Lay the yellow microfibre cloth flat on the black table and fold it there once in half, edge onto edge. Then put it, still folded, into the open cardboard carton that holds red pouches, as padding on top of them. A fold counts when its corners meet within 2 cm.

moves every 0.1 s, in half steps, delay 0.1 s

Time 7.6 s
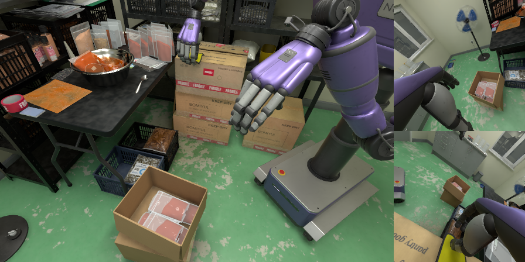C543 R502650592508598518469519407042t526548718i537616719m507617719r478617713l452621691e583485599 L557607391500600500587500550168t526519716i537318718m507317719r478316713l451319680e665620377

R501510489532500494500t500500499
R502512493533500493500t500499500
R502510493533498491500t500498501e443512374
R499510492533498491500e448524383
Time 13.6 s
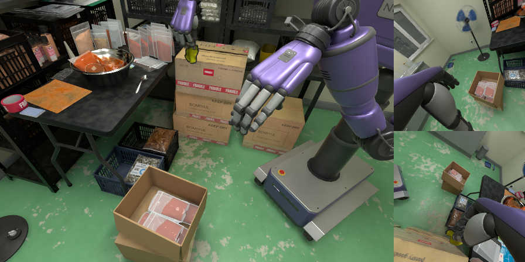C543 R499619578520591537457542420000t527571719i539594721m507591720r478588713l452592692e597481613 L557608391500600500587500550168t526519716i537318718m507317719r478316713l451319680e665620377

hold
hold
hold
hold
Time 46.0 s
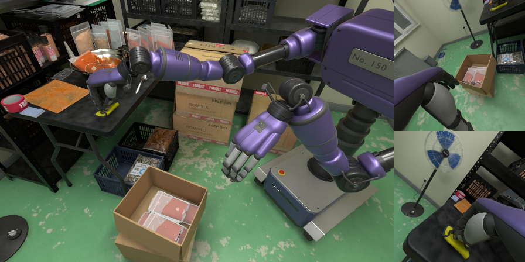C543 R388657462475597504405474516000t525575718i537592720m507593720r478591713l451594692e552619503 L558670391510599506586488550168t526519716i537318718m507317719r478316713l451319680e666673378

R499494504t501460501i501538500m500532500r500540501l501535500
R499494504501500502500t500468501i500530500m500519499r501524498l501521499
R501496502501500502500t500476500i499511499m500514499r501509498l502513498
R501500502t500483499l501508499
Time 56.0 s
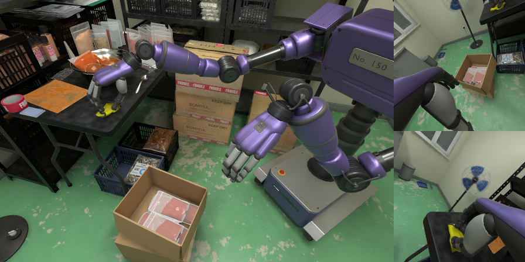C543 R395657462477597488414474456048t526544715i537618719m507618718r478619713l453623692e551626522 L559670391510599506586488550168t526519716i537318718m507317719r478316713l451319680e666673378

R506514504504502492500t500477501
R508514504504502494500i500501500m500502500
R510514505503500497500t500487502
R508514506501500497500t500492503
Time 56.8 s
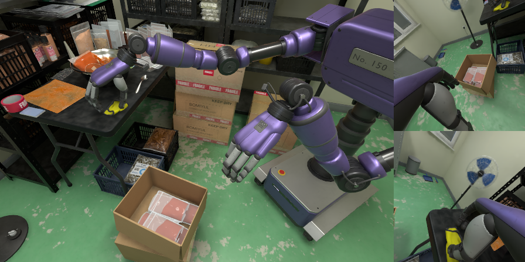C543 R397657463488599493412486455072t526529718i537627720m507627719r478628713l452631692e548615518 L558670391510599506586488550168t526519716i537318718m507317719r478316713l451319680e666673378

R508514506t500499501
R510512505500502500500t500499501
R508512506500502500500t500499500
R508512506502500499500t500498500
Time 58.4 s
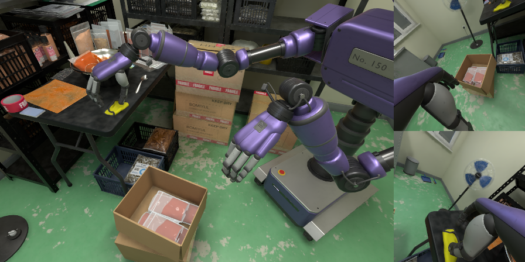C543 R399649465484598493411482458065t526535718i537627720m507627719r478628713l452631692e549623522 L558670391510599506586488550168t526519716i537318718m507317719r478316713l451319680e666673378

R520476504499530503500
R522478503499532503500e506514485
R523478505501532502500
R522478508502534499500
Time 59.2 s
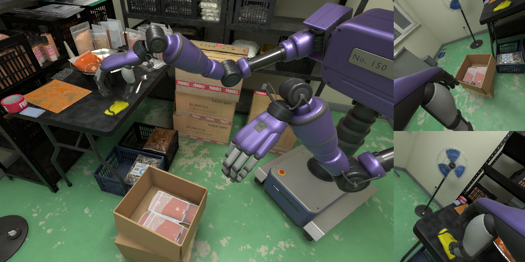C543 R407641467475597499403475503064t526537718i537627720m507627719r478628713l452631692e554635519 L558670391510599506586488550168t526519716i537318718m507317719r478316713l451319680e666673378

hold
hold
hold
R506506498501506504500t500499500i500501500m500501500r500501500l500501500
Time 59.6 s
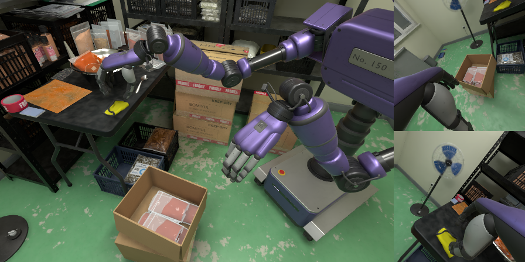C543 R407640467476597501403476505064t526537718i537627720m507627719r478628713l452631692e554634518 L558670391510599506586488550168t526519716i537318718m507317719r478316713l451319680e666673378

R510518492503514508500
R516536484504522513500
R518544479506528517500
R520548477506530519500
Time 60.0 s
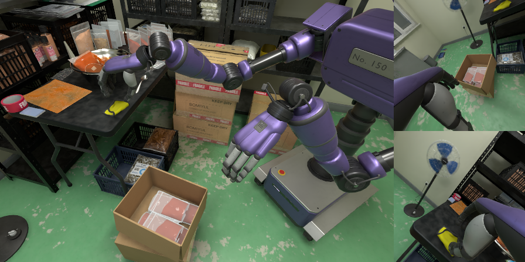C543 R409645466469595506407468517066t526536718i537628720m507628719r478629713l452632692e558643514 L558670391510599506586488550168t526519716i537318718m507317719r478316713l451319680e666673378

R520546477508530518500
R520546477508530516500
R518544477507528515500
R513538483506520511500
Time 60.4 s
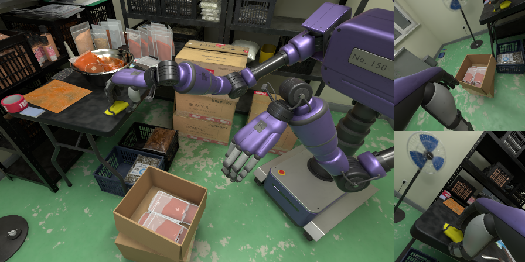C543 R412655461458589518419454537066t526536718i537628720m507628719r478629713l452632692e564649506 L558670391510599506586488550168t526519716i537318718m507317719r478316713l451319680e666673378

R509532490504512507500
R506526498503506501500
R504522499
R502516499
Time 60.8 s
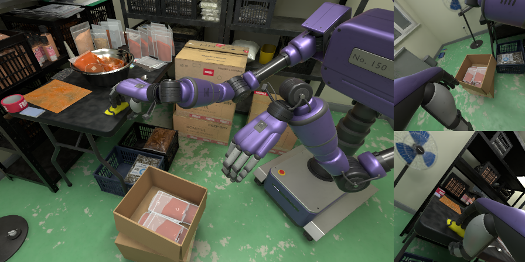C543 R413662460456586525425449542066t526536718i537628720m507628719r478629713l452632692e566650503 L558670391510599506586488550168t526519716i537318718m507317719r478316713l451319680e666673378

R504514501501498502500t500505500i500495500m500495500r500496500l500498500
R511510501505496509500t500512500i500488500m500488500r500488500l500490500
R517510501510494516500t500504499i500498499m500499499r500493500l500493500
R521510499511494521500t500501500i500497500m500497500r500499500l500499500
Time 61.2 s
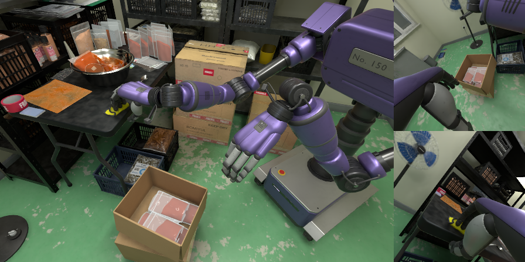C543 R414665460452584526426445539050t526544718i537620720m507621720r478621713l452626692e568656506 L558670391510599506586488550168t526519716i537318718m507317719r478316713l451319680e666673378

R522514501513494525500t500503500i500496500m500495500r500497500l500496500
R522512501513492525500t500503500i500495500m500495500e518534534
R522510501513492525500t500504500i500496500m500496500
R520510502511494526500t500503499i500497499m500498499r500495500l500494499
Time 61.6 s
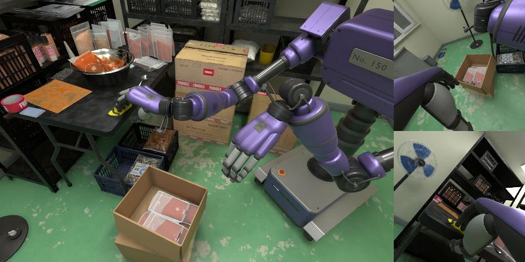C543 R418666460435569530437428529046t527546718i537618720m507619719r478617713l452621692e573666516 L558670391510599506586488550168t526519716i537318718m507317719r478316713l451319680e666673378

R521510499510494524500t500502500i500499500m500498500r500500501l500500499
R517508501509494520500t500502500i500498500r500496500l500496500
R513504500507496515500t500500501i500499500r500502500l500503500
hold
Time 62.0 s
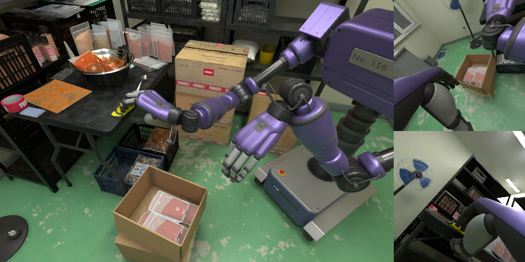C543 R421667460422554532450416521041t527549717i537616720m507617720r478614713l452617691e577671523 L558670391510599506586488550168t526519716i537318718m507317719r478316713l451319680e666673378

R503498501500500500500l500503500
Ri500501500
Ri500501500
hold
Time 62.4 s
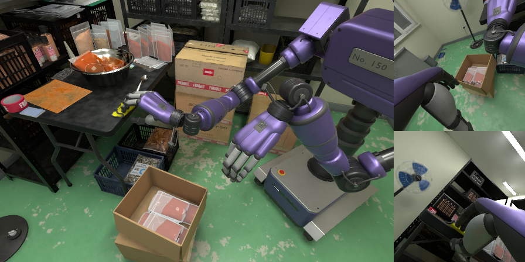C543 R421667460421553532451415520042t527548718i537616719m507616719r478617713l452621691e577671523 L558670391510599506586488550168t526519716i537318718m507317719r478316713l451319680e666673378

hold
Ri500499500
Rt500506500i500495500m500494500r500495500l500495500
R501496502
R501494502t499506500i500495500m500494500r500495500l500495500
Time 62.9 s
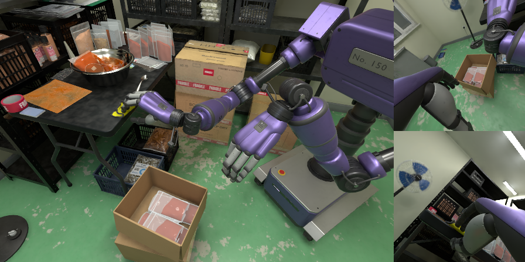C543 R421667460422553532451415520034t527553718i537614720m507613720r478613713l452617691e577671523 L558670391510599506586488550168t526519716i537318718m507317719r478316713l451319680e666673378

R501494502t499505500i500494500m500493500r500495500l500495500
R501494502t500505500i500494500m500493499r500495500l500495500
R503494501t500505500i500493500m500492499r500494500l500495500
R503494501t500505500i500493500m500493499r500494500l500495500
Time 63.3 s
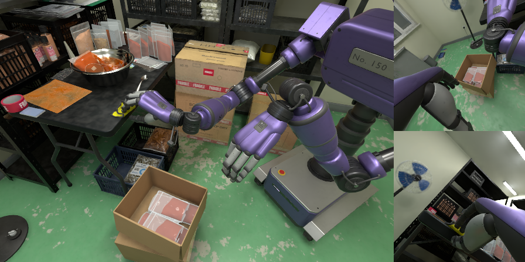C543 R421666460422553532451415520022t526559718i537608720m507607720r478606713l452610691e577671523 L558670391510599506586488550168t526519716i537318718m507317719r478316713l451319680e666673378

R501496502t500505499i500492499m500493499r500494500l500495500
R501496502t500506500i500492499m500493499r500494500l500495500
R501496502i500492499m500493499r500494500l500495500
R503496501t500504500i500493499m500493499r500494500l500495500
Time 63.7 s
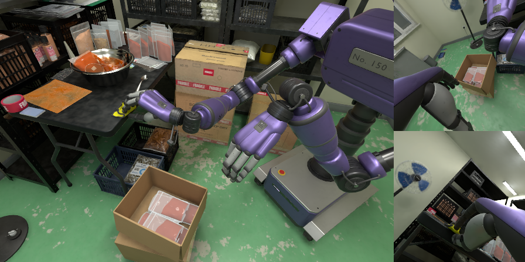C543 R421665460421553532451415520009t526565718i537601720m507601720r478598713l452604691e576671524 L558670391510599506586488550168t526519716i537318718m507317719r478316713l451319680e666673378

R504496501t500505499i500492499m500493499r500494500l500495500
R506496500t500506499i500498499m500493499r500494500l500495500
R506496500m500493499r500494499l500495500
R506496500t500502499i499496499m500498499r500497499l500494500
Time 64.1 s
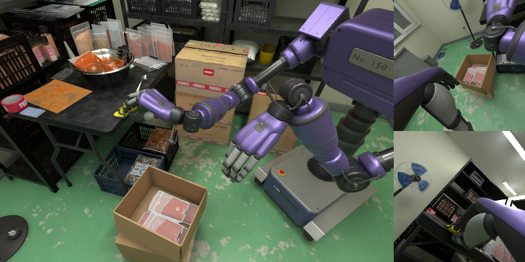C543 R421664460422553532451415520003t527568718i537599720m507596721r478590713l451597691e577671524 L558670391510599506586488550168t526519716i537318718m507317719r478316713l451319680e666673378

R508496499t500505498i499493499m500497498r500499500
R506496500t501510497i499491498m500496498
R504496501t501513496i500491497
hold
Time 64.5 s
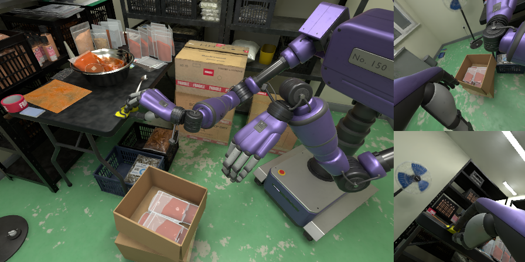C543 R422663460422553532451415520001t527568718i537596720m506594720r478589713l451593691e577671524 L558670391510599506586488550168t526519716i537318718m507317719r478316713l451319680e666673378

Rm501497498r500499500
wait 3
R501496502
R501490502499498496500
R499482503497498491500
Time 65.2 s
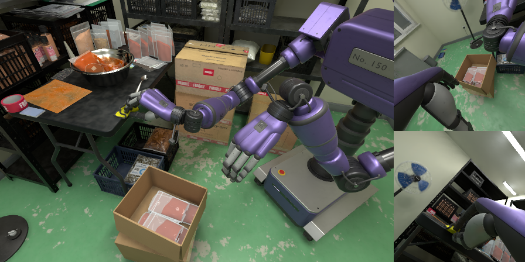C543 R422663460422554532450416520001t527568718i537596720m507594719r478589713l451593691e577671524 L558670391510599506586488550168t526519716i537318718m507317719r478316713l451319680e666673378

R495470504493496485500
R493464504490496478500
R492462507491494473500
R491464505491494473500e471464482
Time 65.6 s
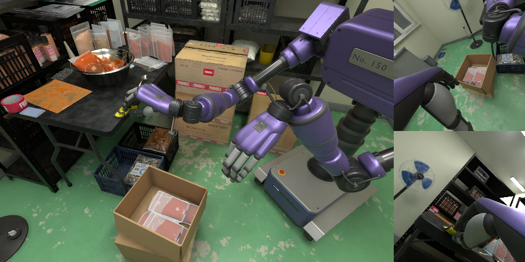C543 R421658460429565527439424523001t527568718i537596720m507594719r478588713l451593691e574668523 L558670391510599506586488550168t526519716i537318718m507317719r478316713l451319680e666673378

R490470508490494472500
R488474508490494470500
R488474508488494470500
R488474508489492472500
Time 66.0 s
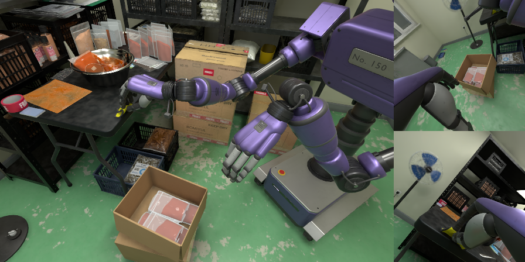C543 R419654461446582518422443524000t527568718i537595720m507594719r478588713l451593691e567659520 L558670391510599506586488550168t526519716i537318718m507317719r478316713l451319680e666673378

R488476508490492472500
R488480508492494471500
R487484506492494471500
R487486506492494471500
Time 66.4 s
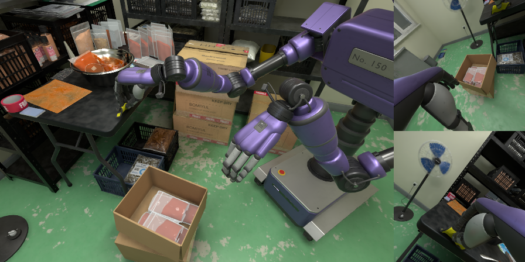C543 R417651461466594510409465522000t527568718i537595720m507594719r478588713l451593691e560646515 L558670391510599506586489550168t526519716i537318718m507317719r478316713l451319680e666673378

R488488508491494473500
R489488506492492475500
R493492504494494481500
R497494503496498489500
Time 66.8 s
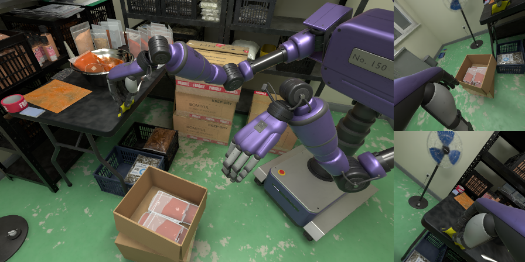C543 R416649462488599502402488518000t527568718i537595720m507593719r478588713l451593691e554631510 L558670391510599506586489550168t526519716i537318718m507317719r478316713l451319680e666673378

R501496502
hold
hold
R501500504501500502500
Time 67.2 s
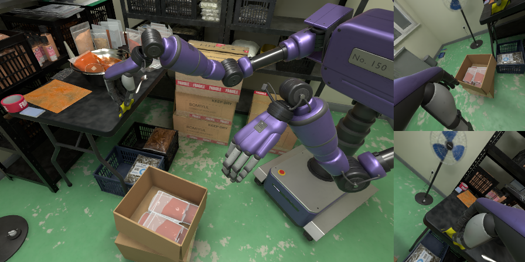C543 R416649462492600501402492518000t527568718i537595720m507593719r478588713l451593691e553630510 L558670391510599506586488550168t526519716i537318718m507317719r478316713l451319680e666673378

hold
hold
hold
R510498499
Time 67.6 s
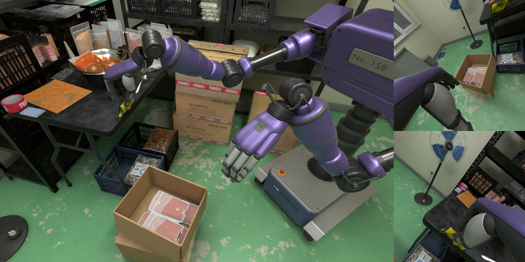C543 R415649462491600502402491517000t527568718i537595720m507593719r478588713l451593691e553630510 L558670391510599506586488550168t526519716i537318718m507317719r478316713l451319680e666673378

R520498496
R532500494
R537502492
R535506492
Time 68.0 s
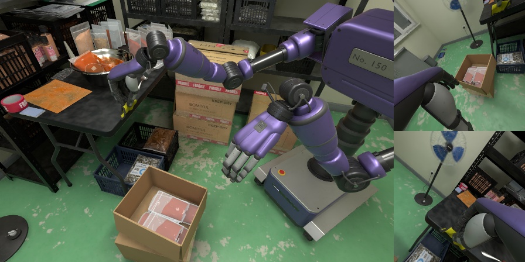C543 R421650461490599501402490518000t527568718i537595720m507593719r478588713l451593691e556636511 L558670391510599506586488550168t526519716i537318718m507317719r478316713l451319680e666673378

R529512492
R513518496
R496522501
R481516506500496494500
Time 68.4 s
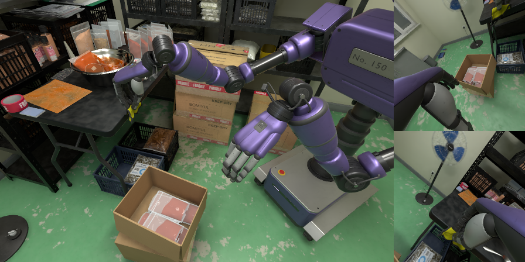C543 R424654460490600502402490518000t527568718i537595720m507593719r478588713l451593691e557639512 L558670391510599506586488550168t526519716i537318718m507317719r478316713l451319680e666673378

R473508509
R470500510497496499500
R470502510
R465502510499498503500
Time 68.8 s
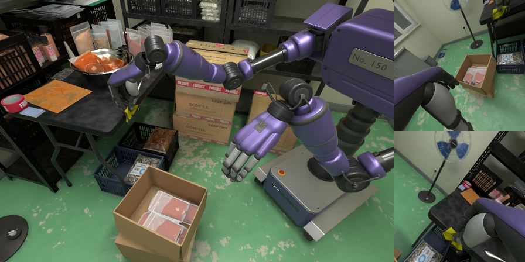C543 R417656461494600501401494514000t527568718i537595720m507593719r478588713l451593691e554633511 L558670391510599506586489550168t526519716i537318718m507317719r478316713l451319680e666673378

R465504508
R465500508
R465500508
R467500509
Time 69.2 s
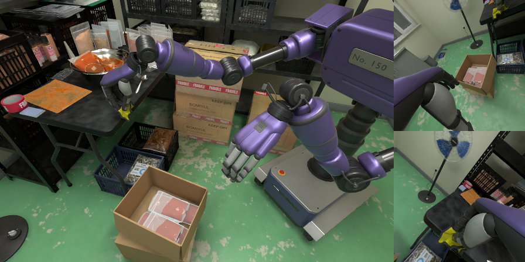C543 R409657463496600501401496513000t527568718i537595720m507593719r478588713l451593691e552624509 L558670391510599506586489550168t526519716i537318718m507317719r478316713l451319680e666673378

R469502508
R469502508
R473500507
R481498506
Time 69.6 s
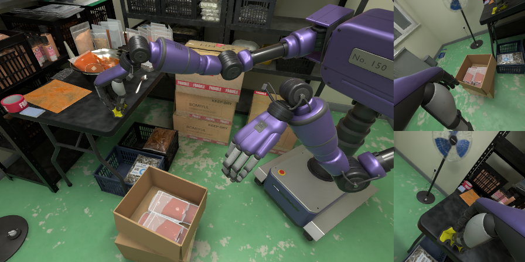C543 R401658464496600501401496514000t527568718i537595720m507593719r478588713l451593691e550614506 L558670391510599506586489550168t526519716i537318718m507317719r478316713l451319680e666673378

R489500506
R495500504
hold
R505498503
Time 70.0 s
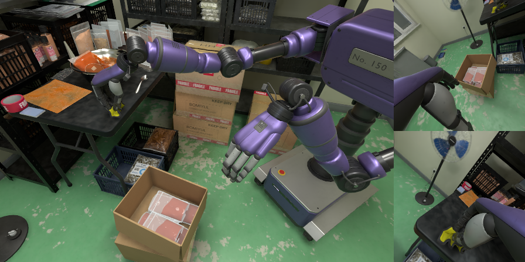C543 R399658464494600501401494514000t527568718i537595720m507593719r478588713l451593691e549613506 L558670391510599506586488550168t526519716i537318718m507317719r478316713l451319680e666673378

hold
hold
hold
Ri499493498r500501500
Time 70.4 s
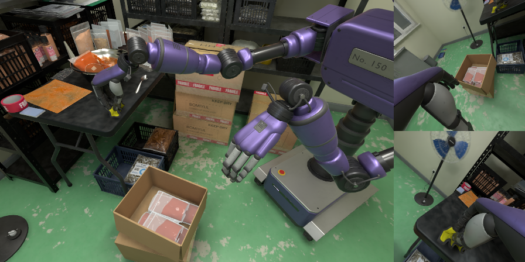C543 R399658464493600501401493514000t527568718i537595720m507593719r478588713l451593691e550614506 L558670391510599506586488550168t526519716i537318718m507317719r478316713l451319680e666673378

R503496501t500502498i499501499m500506500r499509501l499508501
R501496502499500504500t499484500i500517500m500514500r500522501l498519501
R501496502t500474501i500525500m500521500r501527501l500532500
R499498504501500504500t500472501i500518500m500515500r501527500
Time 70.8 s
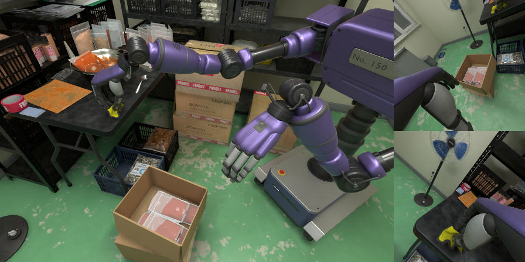C543 R398658464491600501401491514030t526553718i537612720m507608718r478610714l450614692e550616507 L558670391510599506586488550168t526519716i537318718m507317719r478316713l451319680e666673378

R499494503501500504500t500485500i500513500m500517501r500516499l502513499
R501492502500500506500i500507500l501506499
R499494503500500506500
R497498503499500504500l500502500
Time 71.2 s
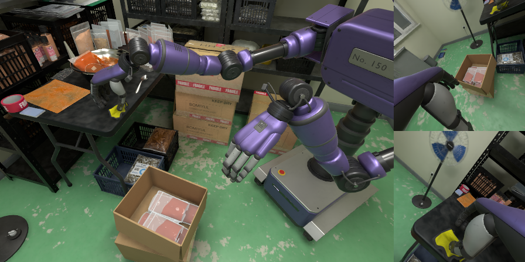C543 R397657465487599502402487514060t526538718i537625720m507625719r478626713l452629691e550618508 L558670391510599506586488550168t526519716i537318718m507317719r478316713l451319680e666673378

R498496501501500504500
R499488503502500506500
R497480503500500506500
R495474504500500506500
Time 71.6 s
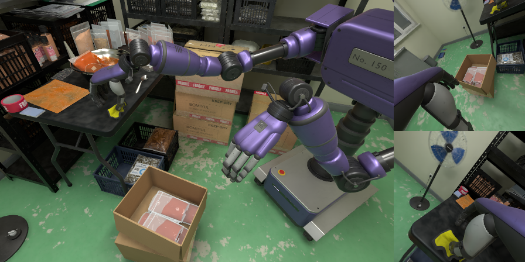C543 R395655465484599503402484514061t526538718i537625720m507625719r478626713l452630691e550619508 L558670391510599506586488550168t526519716i537318718m507317719r478316713l451319680e666673378

R494470502501500508500
R494466502501500508500
R497466503501502508500
R507470508500502506500
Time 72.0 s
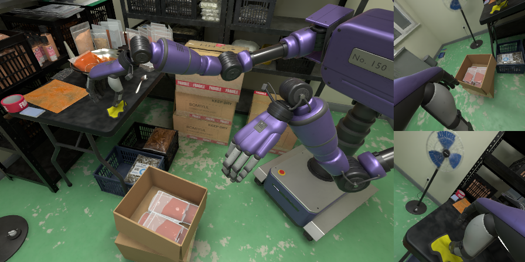C543 R392649465478597503404478514061t526538718i537625720m507625719r478626713l452630691e550619509 L558670391510599506586488550168t526519716i537318718m507317719r478316713l451319680e666673378

R520474510499502504500
R532480514501502502500
R542482518501504497500e503510509
R546482518501504496500
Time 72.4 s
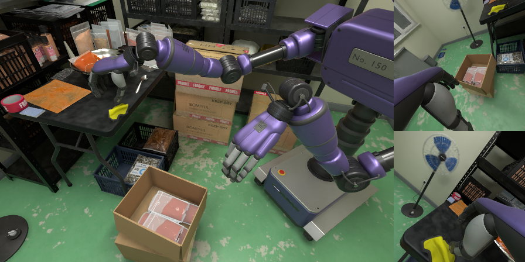C543 R399644468474596504405474516061t526538718i537625720m507625719r478626713l452630691e552628514 L558670391510599506586488550168t526519716i537318718m507317719r478316713l451319680e666673378

R546482518501504496500
R546484518500504494500
R544486517500504494500
R534488514500504494500
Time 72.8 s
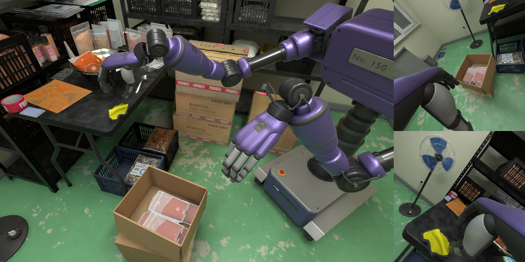C543 R409640472473596504406473519060t526538718i537625720m507625719r478626713l452630691e554636519 L558670391510599506586488550168t526519716i537318718m507317719r478316713l451319680e666673378

R522490509
R510496505
hold
hold
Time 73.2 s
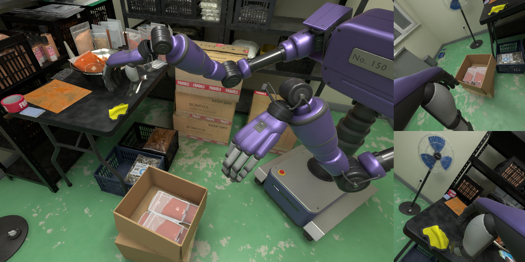C543 R411639473475597504405475520060t526538718i537625720m507625719r478626713l452630691e554636520 L558670391510599506586488550168t526519716i537318718m507317719r478316713l451319680e666673378

hold
R506506487503506503500t500505500i500495500m500495500r500495500l500496500
R509518472504514507500t500506500i500494500l500495500
R514536453506522513500t500505500i500494500m500495500r500494500l500495500
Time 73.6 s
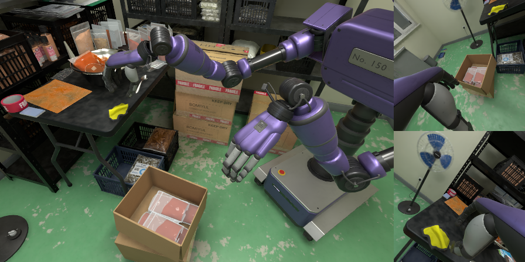C543 R412641470474596507407473525052t526542718i537621720m507621719r478622713l452626691e555636516 L558670391510599506586488550168t526519716i537318718m507317719r478316713l451319680e666673378

R515544444510526518500t500504500i500495500m500495500r500495500l500495500
R517550437510528518500t500499500i500499500m500499500l500496500
R516548435510528518500t500503499i500497499m500499499l500497500
R517546437510528518500t500503500i500499500m500499500
